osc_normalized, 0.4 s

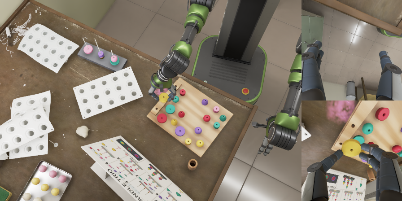R 573 -297 100, 20 12 -97, -31 95 6, 38, tips 0 -28 145, 12 28 147, -12 24 146. L 627 163 94, 0 0 -100, -100 0 0, 126, tips 0 75 145, 12 -74 147, -12 -74 147. Camera 1074 -136 1357, -35 -16 -92, -28 96 -6

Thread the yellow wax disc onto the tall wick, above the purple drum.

[-0.227, -0.520, 0.179, -0.007, 0.001, -0.021, 0.64, 0.000, 0.000, 0.000, 0.000, 0.000, 0.000, 0.000, 0.000, 0.000, -0.001, -0.002, 0.001, 0.000, 0.000, 0.000, -1.00, 0.000, 0.000, 0.000, 0.000, 0.000, 0.000, 0.000, 0.000, 0.000]
